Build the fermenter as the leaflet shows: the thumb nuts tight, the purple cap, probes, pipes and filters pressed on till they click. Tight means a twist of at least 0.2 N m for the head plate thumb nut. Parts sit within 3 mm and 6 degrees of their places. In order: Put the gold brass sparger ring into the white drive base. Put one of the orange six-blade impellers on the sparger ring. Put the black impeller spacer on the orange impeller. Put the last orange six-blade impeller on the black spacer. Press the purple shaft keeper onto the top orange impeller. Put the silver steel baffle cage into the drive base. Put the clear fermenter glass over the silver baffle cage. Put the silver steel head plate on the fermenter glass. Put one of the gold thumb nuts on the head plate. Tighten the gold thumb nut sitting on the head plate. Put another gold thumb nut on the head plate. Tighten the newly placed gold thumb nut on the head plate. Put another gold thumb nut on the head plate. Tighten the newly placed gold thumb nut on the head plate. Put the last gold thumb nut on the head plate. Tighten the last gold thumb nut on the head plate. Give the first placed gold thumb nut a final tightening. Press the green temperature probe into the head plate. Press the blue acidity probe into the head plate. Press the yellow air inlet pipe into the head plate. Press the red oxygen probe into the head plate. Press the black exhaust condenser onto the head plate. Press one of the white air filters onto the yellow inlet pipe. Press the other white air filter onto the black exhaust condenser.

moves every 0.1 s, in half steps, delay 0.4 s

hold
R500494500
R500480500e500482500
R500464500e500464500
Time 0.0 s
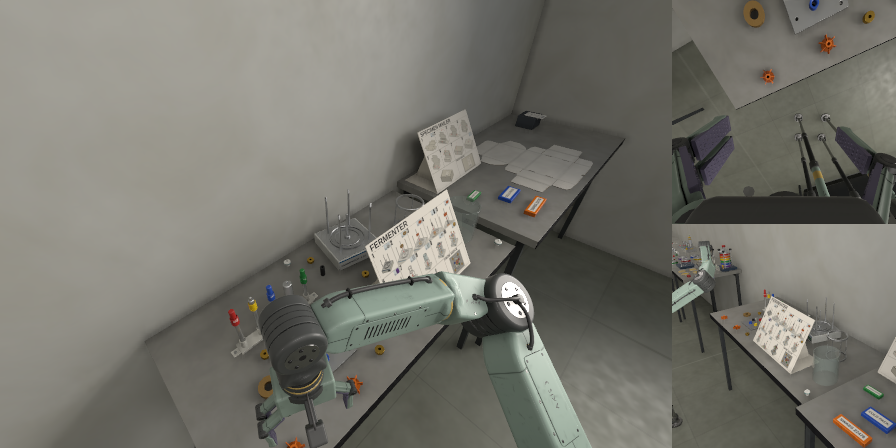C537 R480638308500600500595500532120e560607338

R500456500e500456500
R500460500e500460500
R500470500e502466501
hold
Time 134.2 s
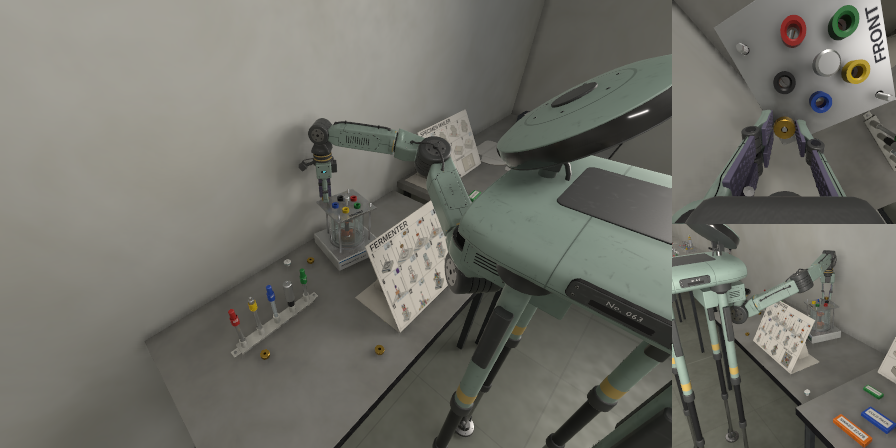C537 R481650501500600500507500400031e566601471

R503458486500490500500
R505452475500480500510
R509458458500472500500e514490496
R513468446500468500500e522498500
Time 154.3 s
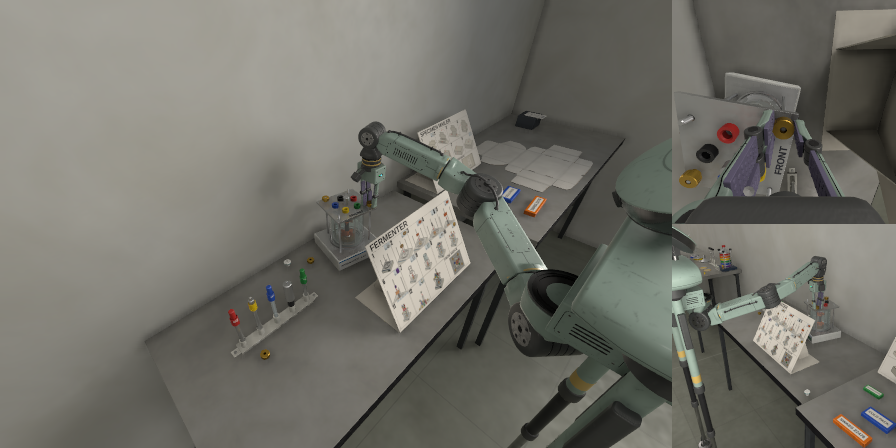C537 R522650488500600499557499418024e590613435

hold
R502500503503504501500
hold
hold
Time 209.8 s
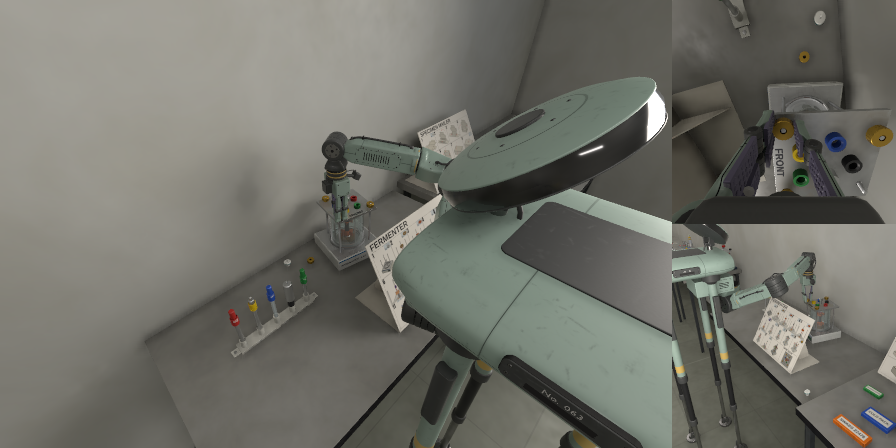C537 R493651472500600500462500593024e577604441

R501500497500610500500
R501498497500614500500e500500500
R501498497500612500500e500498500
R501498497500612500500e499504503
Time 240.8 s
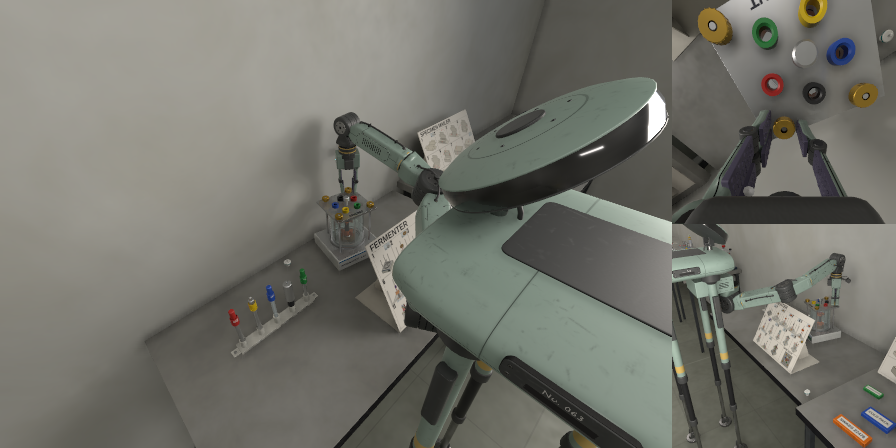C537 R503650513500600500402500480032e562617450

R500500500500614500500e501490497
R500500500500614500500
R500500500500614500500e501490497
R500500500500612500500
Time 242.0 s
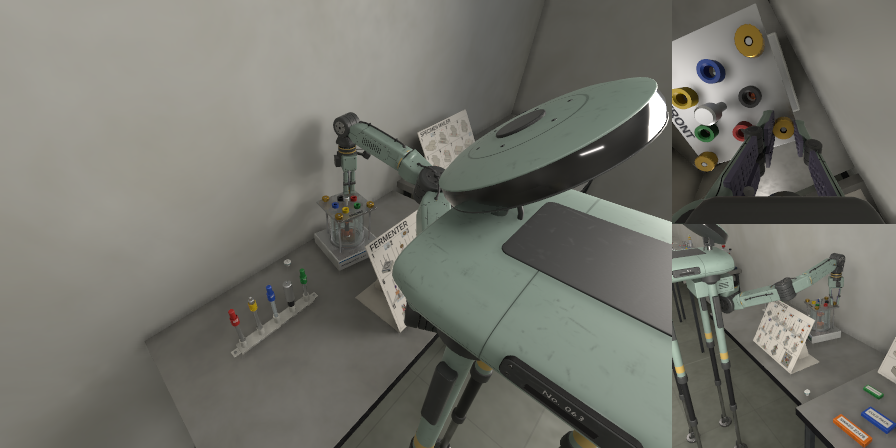C537 R503650513500600500492500600024e562614450

R500500500500612500500e501488494
R500500500501614502500
R500500500501612502500e502488496
R498500501500614500500
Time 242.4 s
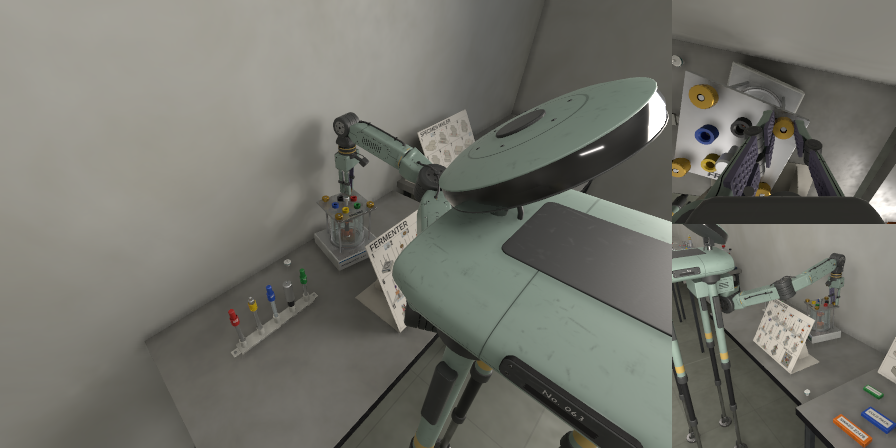C537 R503650513500600500567500574024e562613449

R498500501500614500500e498486494
R498500501501612502500
R498500501500614500500e498486494
R498500501500612500500
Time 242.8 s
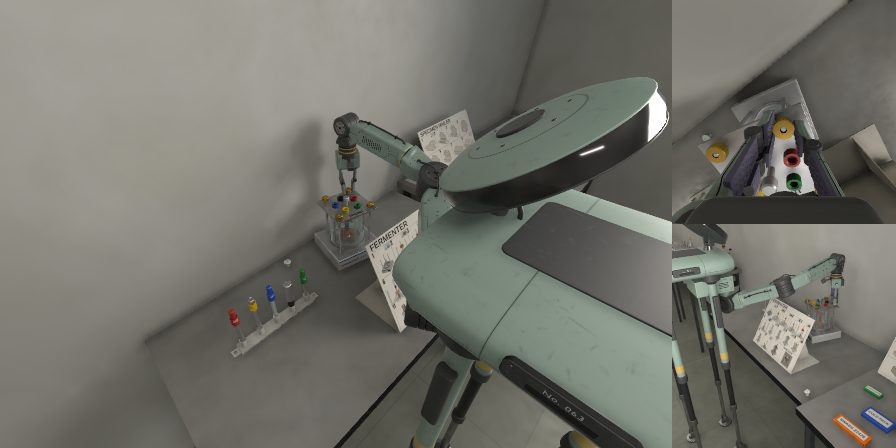C537 R503650513500600500600500501024e562610448

R498500501501614502500e499486496
R498500501501614502500
R501500502500612500500e498484494
R501500502500612500500
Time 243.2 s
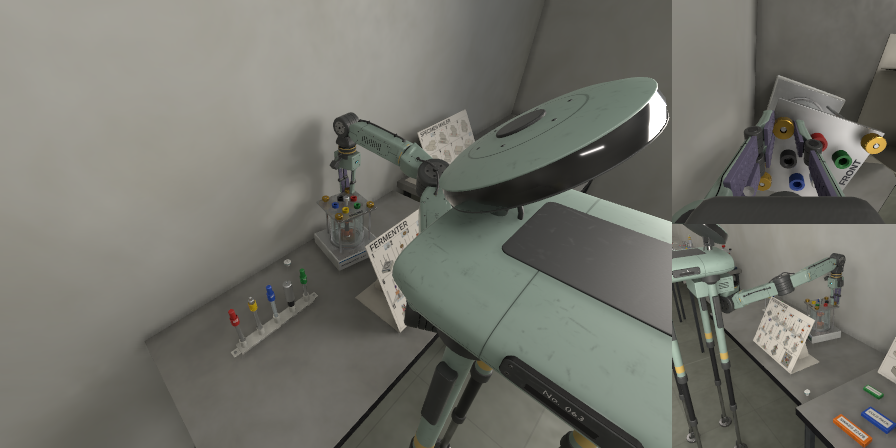C537 R503650513500600500568500427024e562608447

R501500502502606499500
R501500502502568499500e497488495
hold
R501500502500504500500
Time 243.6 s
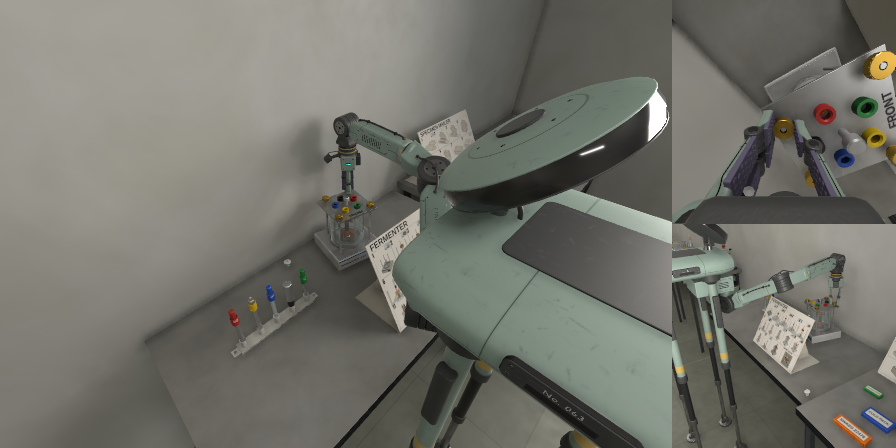C537 R503651513500600500493500400024e562605446

hold
hold
R501500502500454500510
R501500502500406500508e503512505
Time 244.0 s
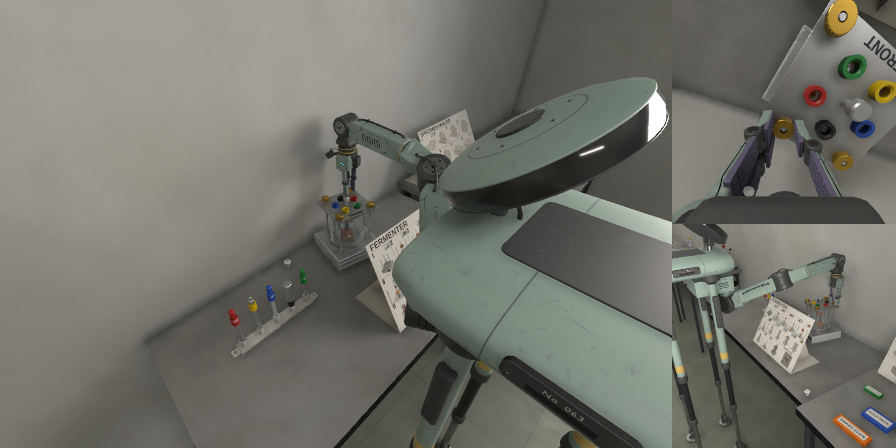C537 R503651513500600500454500411024e561603445

R501500502500386500500
R499500498500386500500e502510503
R499500498500388500500
R500500500500388500500
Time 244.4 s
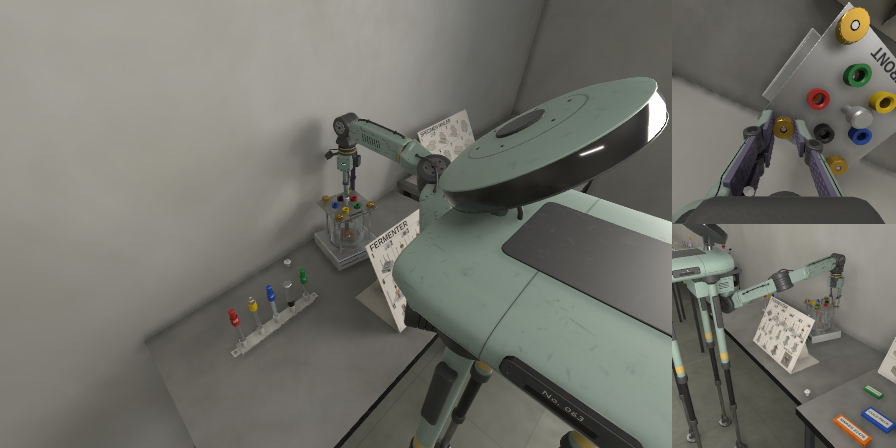C537 R503651513500600500474500404028e561604446

R501500502500390500500e502512503
R500502500500388500500
R500500500500386500500
R500500500500388500500e502510503
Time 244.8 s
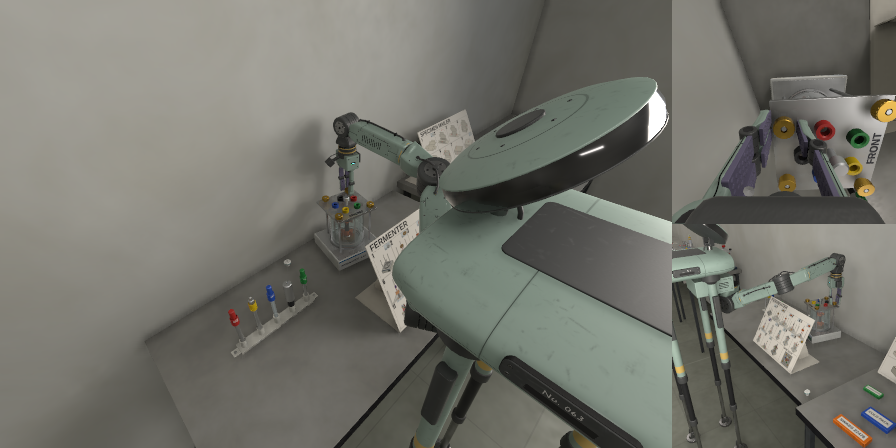C537 R503650513500600500554500416032e562606447

R500500500500388500500
R499500498500386500500
R500502500500388500500e499508503
R500500500500386500500
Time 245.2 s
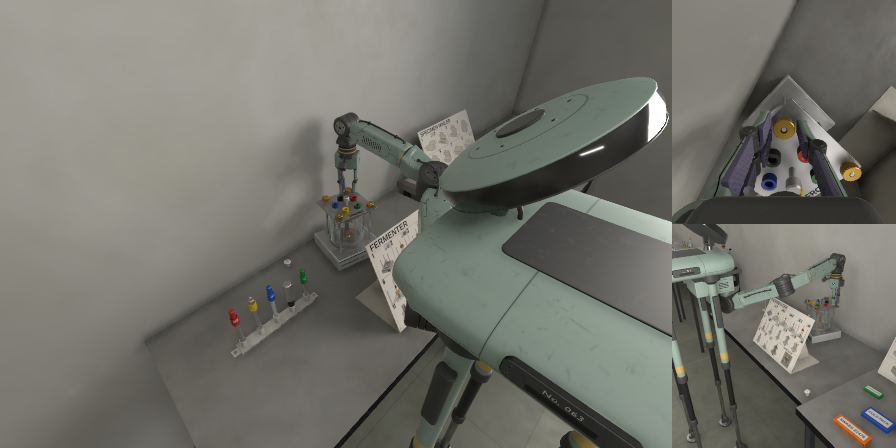C537 R503650513500600500598500483032e562610448

R500498500502390499500
R500500500500388500500e499508503
R500502500500390500500
R500500500500390500500e500504500
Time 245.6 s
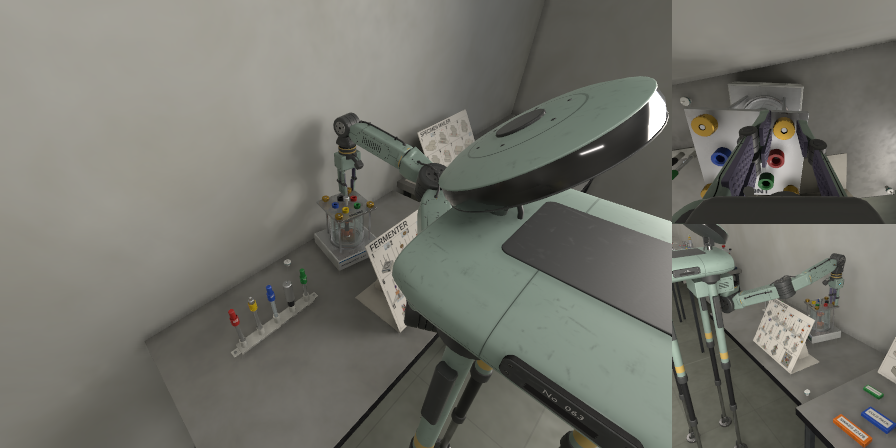C537 R503651513500600500579500561032e562612449

R500500500500390500500
R500500500500388500500
R500500500500388500500e499506503
R500500500500390500500
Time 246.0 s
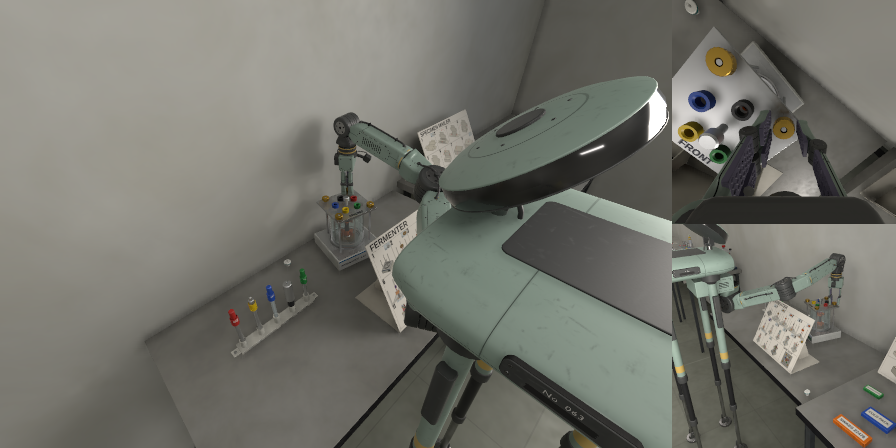C537 R503651513500600500508500600032e562614450

R500500500500390500500e500504500
R500502500500386500500
R500500500500386500500e500504500
R500500500500388500500
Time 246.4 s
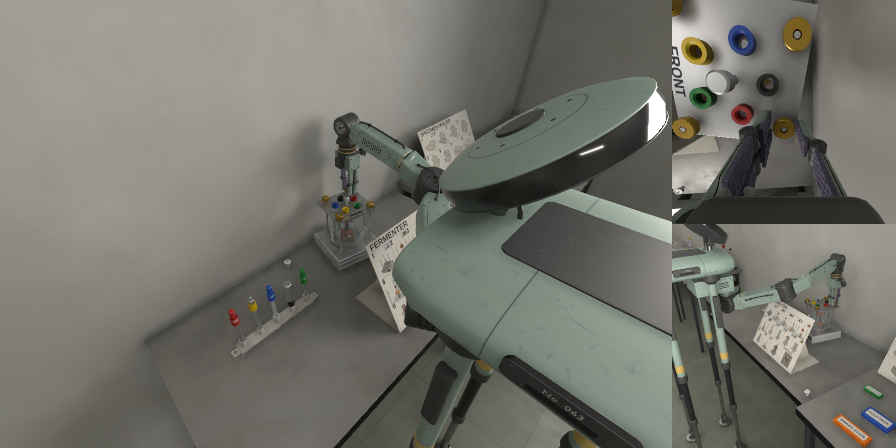C537 R503650513500600500433500574032e562616450

R500500500500388500500
R498500501500402500479e498504501
R498500501500480500500
R500498500500564500500e502492496
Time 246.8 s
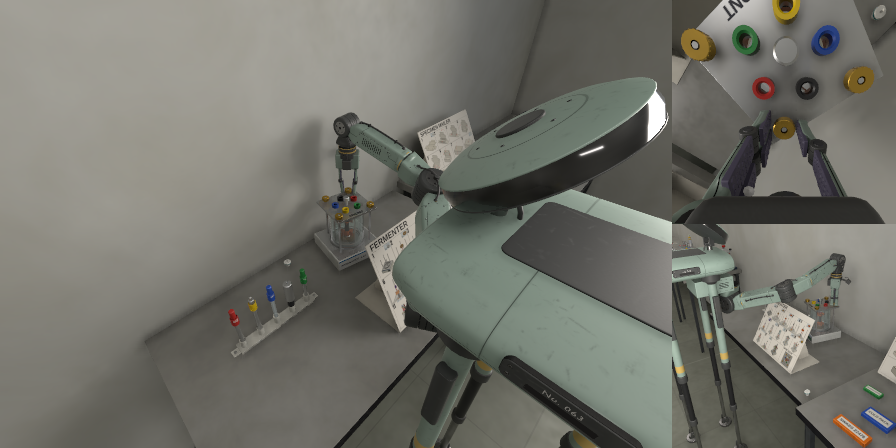C537 R503651513500600500400500500032e562617450

R500500500500604500500
R502500499500614500500
R502500499500610500500e503492498
R502500499500612500500
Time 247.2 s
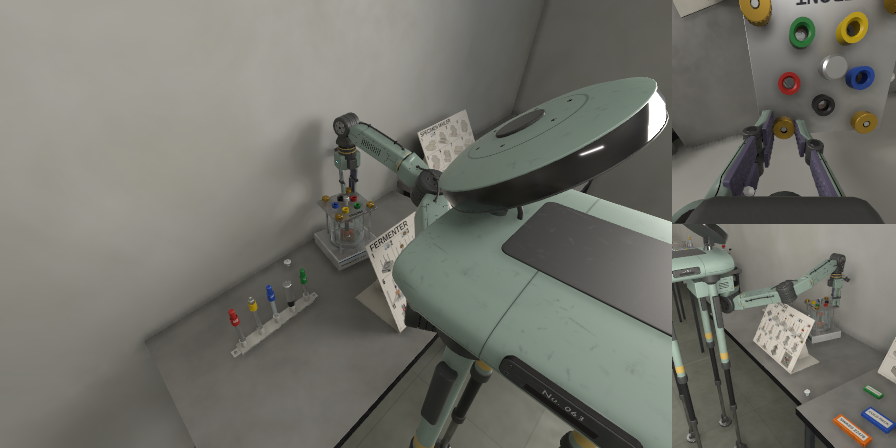C537 R503651513500600500407500462025e561618451

R502500499500612500500
R502498499500614500500e502488496
R502498499500614500500
R502498499500612500500
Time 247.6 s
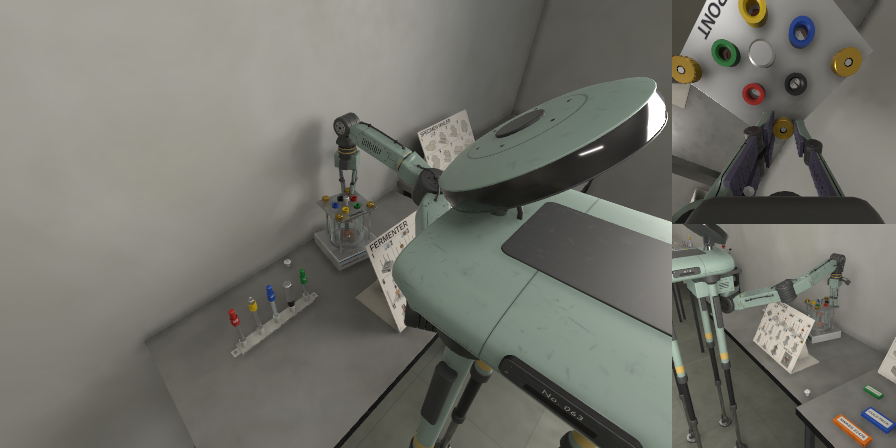C537 R503651513500600500409500542024e562617450

R500498500500612500500e499492498
R500498500500614500500
R499498498500614500500e499488496
R499498498500612500500
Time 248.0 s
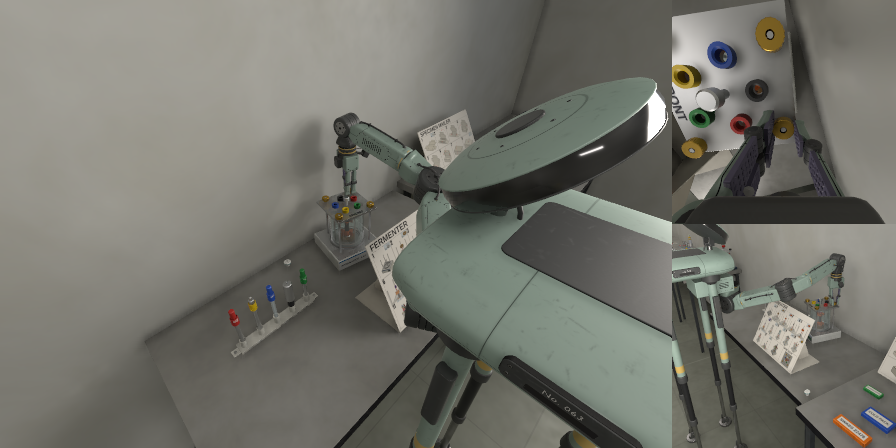C537 R503651513500600500470500595024e562615450

R500498500500612500500e499488496
R500498500500612500500
R500498500500612500500e499488496
R498498501500612500500
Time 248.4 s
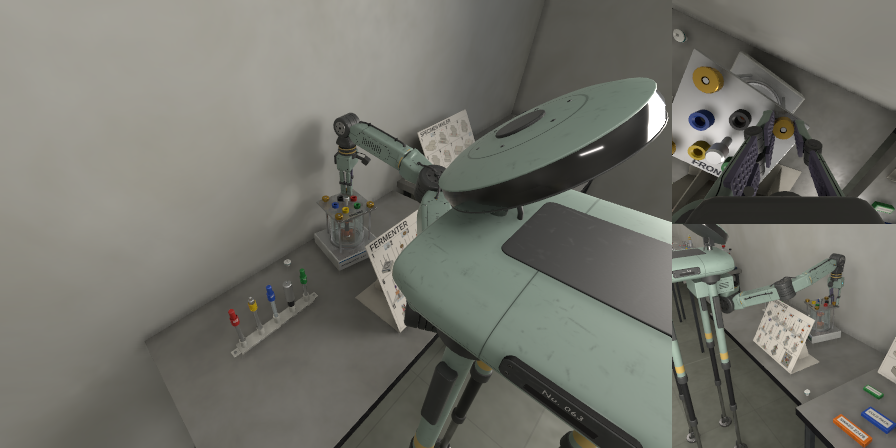C537 R503651513500600500551500586024e562613449

R498498501500612500500e498486494
R498498501500612500500
R498498501500612500500
R498498501501610502500e499486496
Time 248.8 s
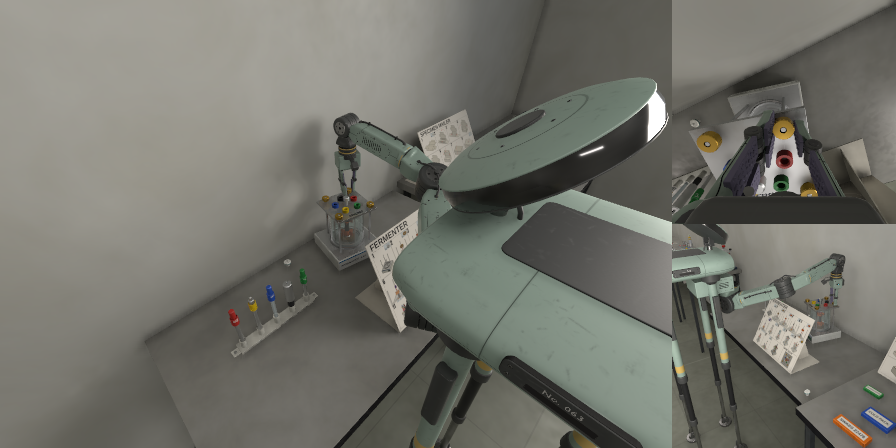C537 R503651513500600500598500521024e562611449

R498498501501614502500
R498498501500614500500e497482492
R498498501500612500500
R499498503500612500500
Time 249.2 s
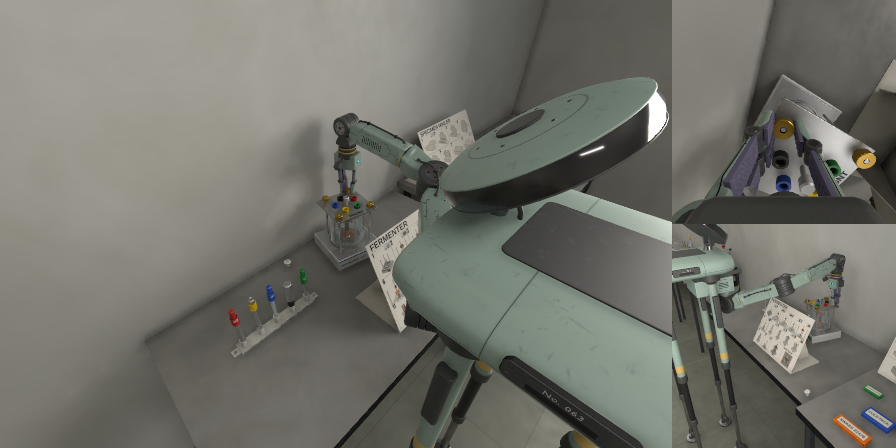C537 R503651513500600500582500442024e562609448

R499498503500612500500e497484492
R501498502502606499500
R501498502502568499500
hold
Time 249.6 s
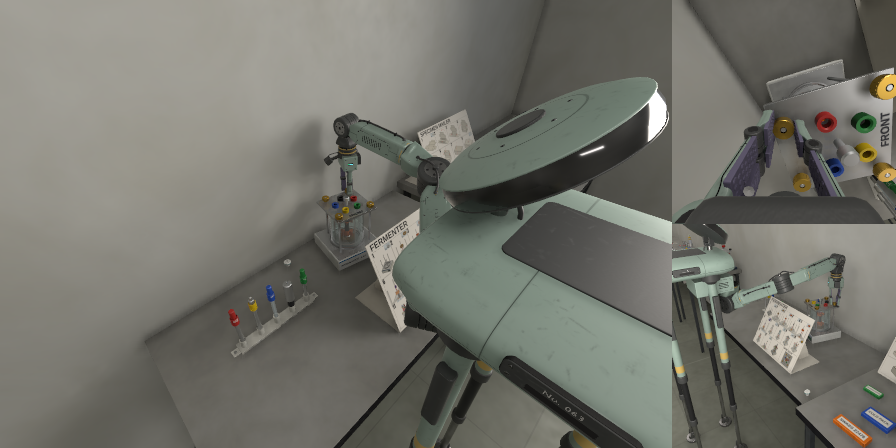C537 R503651513500600500513500401024e562606447

R501498502500504500500
hold
hold
R501498502500454500510
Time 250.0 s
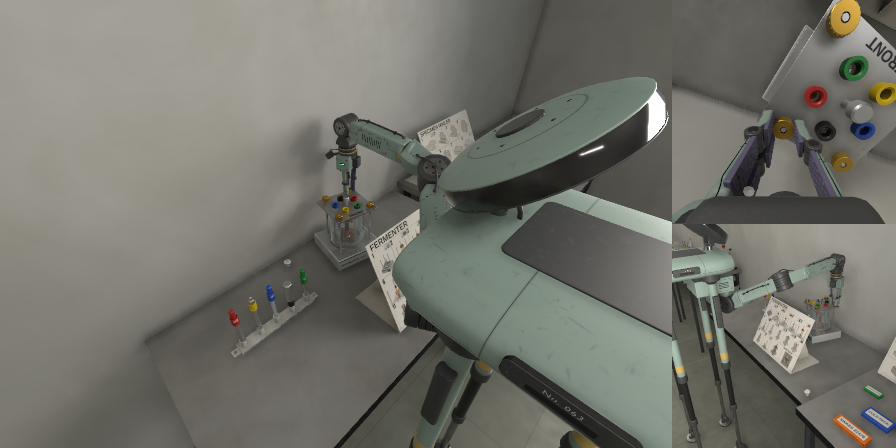C537 R503651513500600500454500411024e561604446

R501498502500408500508e501510504
R501498502500388500500
R500500500500384500500e502512503
R500502500500386500500
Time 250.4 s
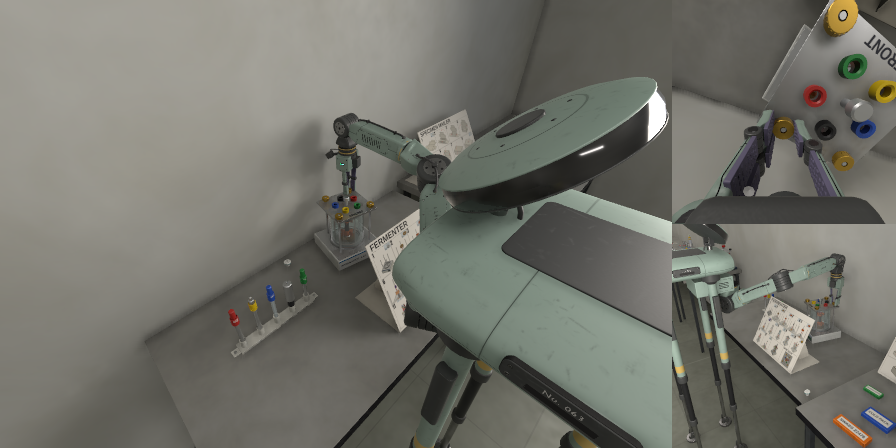C537 R503651513500600500457500410024e561604446

R500500500500388500500
R500500500500388500500e502510503
R500500500500386500500
R500500500500390500500
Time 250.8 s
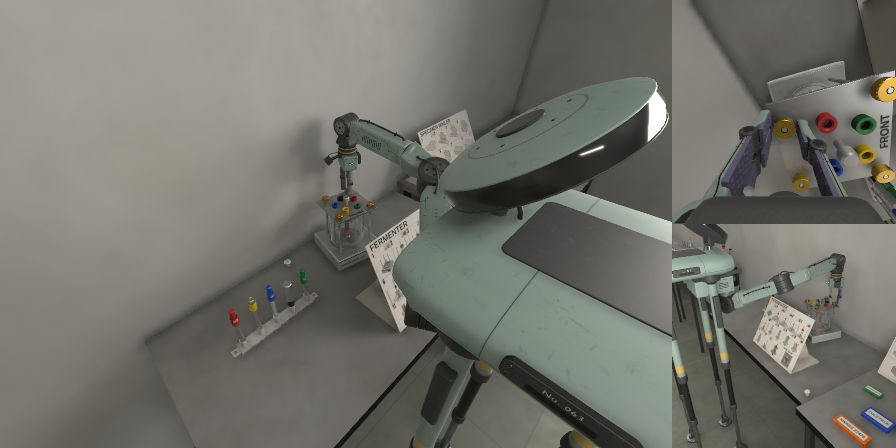C537 R503651513500600500536500407032e562606447

R500500500500388500500e501508502
R500500500500388500500
R500498500502388499500
R500502500500386500500e499508503
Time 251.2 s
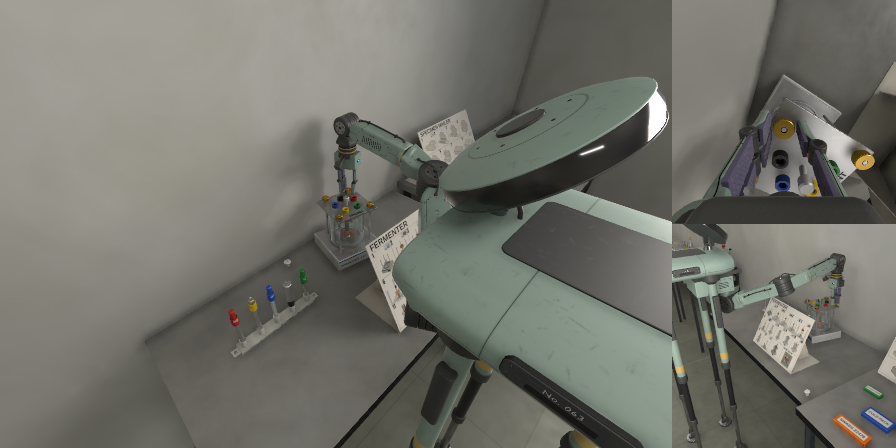C537 R503650513500600500593500463032e562609448

R500502500500390500500
R500500500500388500500
R499500498500388500500e501508502
R500500500500386500500
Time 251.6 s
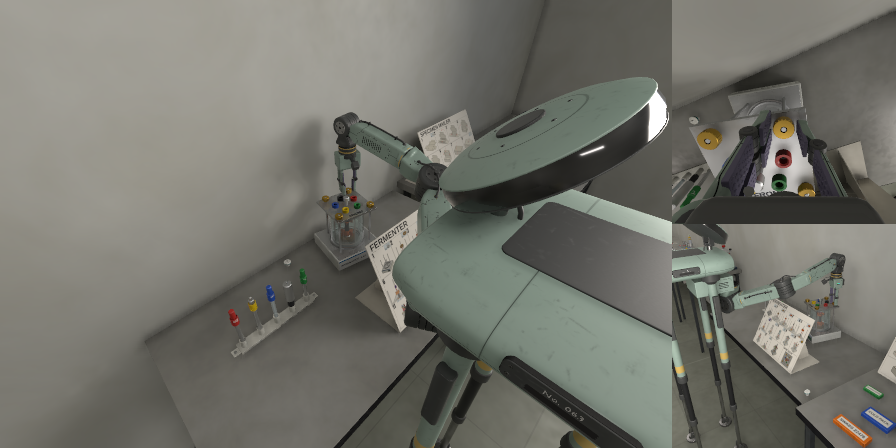C537 R503650513500600500590500543032e562612449

R500498500502388499500
R500500500500388500500e499508503
R500502500500388500500
R500500500500386500500e498504501
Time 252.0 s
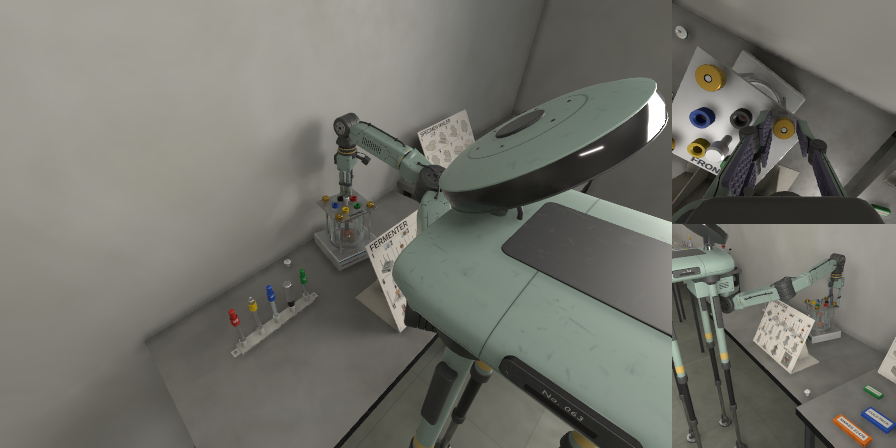C537 R503651513500600500529500596032e562613449

R500500500500388500500
R500498500500388500500e498504501
R500500500500388500500
R500500500502386499500e501504502
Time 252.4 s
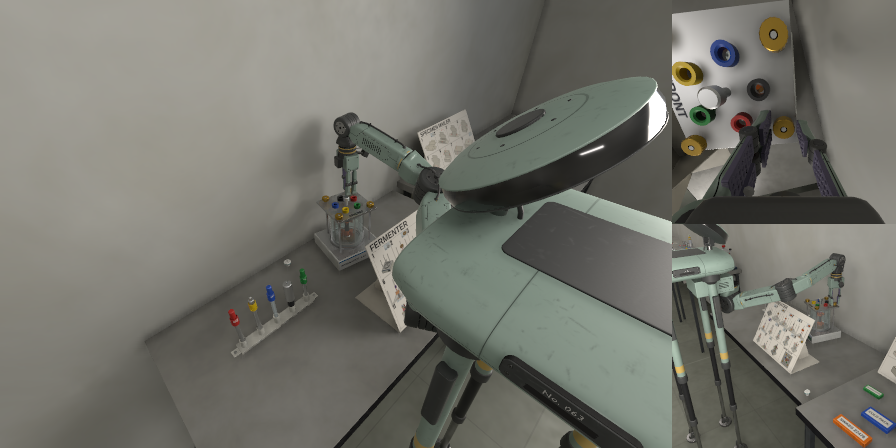C537 R503651513500600500449500586032e562615450

R500502500500388500500
R500500500500390500500e502502499
R500500500500402500479
R500498500500478500500
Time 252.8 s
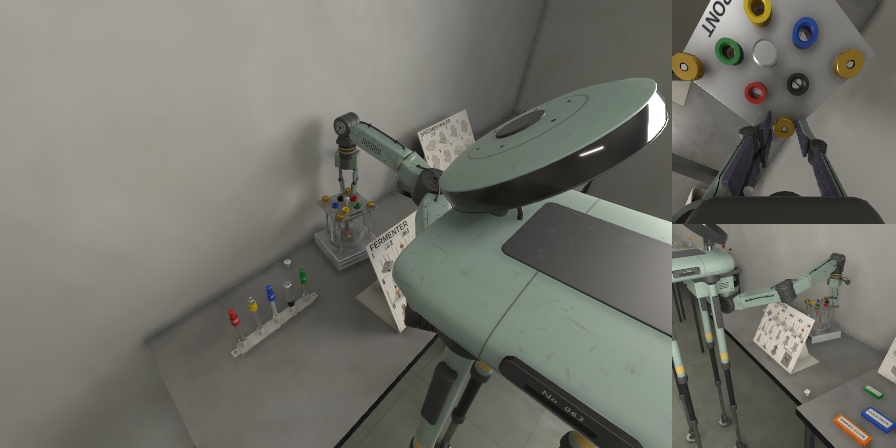C537 R503650513500600500402500520032e562617450

R500500500500562500500
R500500500500602500500e500494500
R501500502500612500500
R500500500500612500500e502490496
